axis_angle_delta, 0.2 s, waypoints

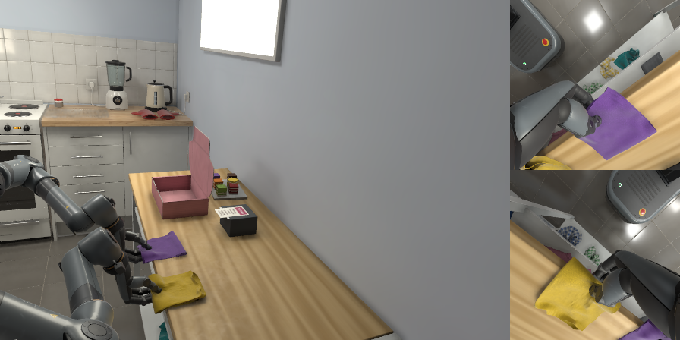R 501 18 806, 93 7 -37, -37 1 -93, 0, tips 17 45 121, 24 58 124, 6 58 123, -13 54 121. L 503 245 809, 93 -1 -37, 37 2 93, 0, tips 18 -43 121, 25 -59 124, 6 -58 124, -13 -54 121. Base. Camera 368 -857 1478, 39 86 -32, 92 -39 9

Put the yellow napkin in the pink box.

right position: 0.0 0.0 0.4; rotation: 0.54 0.83 0.10 0.1; thumb: 0.4 2.2 -1.1; index: -0.1 -1.7 -0.7; middle: 0.0 -0.7 -0.3; ring: 0.0 0.0 0.0
left position: 0.1 0.0 0.4; thumb: 0.3 -2.2 -1.1; index: -0.1 1.8 -0.7; middle: 0.0 0.8 -0.3; ring: 0.0 -0.1 0.0
base: 0.0 0.0 0.0
